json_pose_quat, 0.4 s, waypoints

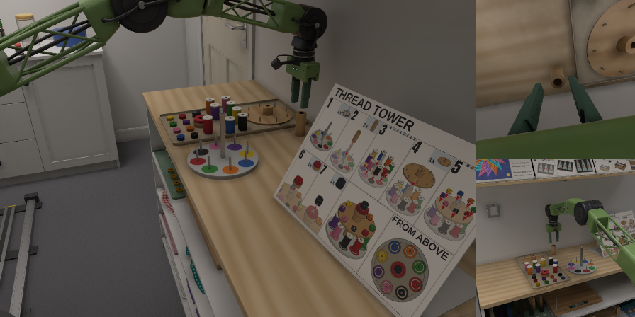R 1152 -9 925, -1 0 -100, 0 100 0, 46. Base. Camera 535 -995 1369, 34 81 -48, 92 -39 0
{"arm": {"position": [1.152, -0.009, 0.925], "rotation": [0.004, 0.000, -1.000, 0.000], "gripper": 0.046}, "base": [0.000, 0.000, 0.000]}

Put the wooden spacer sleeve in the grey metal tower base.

{"arm": {"position": [1.162, -0.006, 0.915], "rotation": [0.000, 0.000, -1.000, 0.000]}, "base": [0.000, -0.001, 0.000]}
